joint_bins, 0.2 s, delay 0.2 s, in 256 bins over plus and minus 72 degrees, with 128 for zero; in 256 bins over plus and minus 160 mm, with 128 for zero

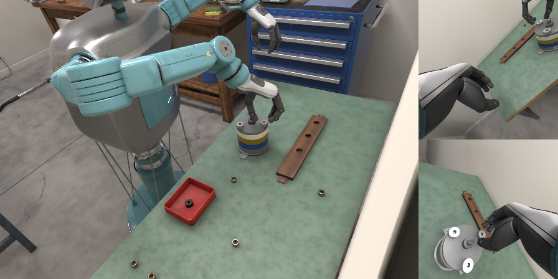R joints 125 32 -111 109 72 -59 68, 549 -88 121, 0 -1 -100, 96 28 0, 26, tips 16 26 125, 24 67 126, 6 67 125. L joints 119 67 -91 129 78 -74 52, 470 230 170, 0 0 -100, -97 25 0, 30, tips 15 -24 125, 23 -70 126, 6 -69 125. Torso joints 236. Base. Camera 722 -700 606, -38 66 -65, 91 39 -14

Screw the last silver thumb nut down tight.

119 130 137 117 155 128 73 70 128 128 128 128 128 128 128 128 128 128 128 128 128 128 128 128 81 128 128 128 128 128 128 128 128 128 128 128 128 128
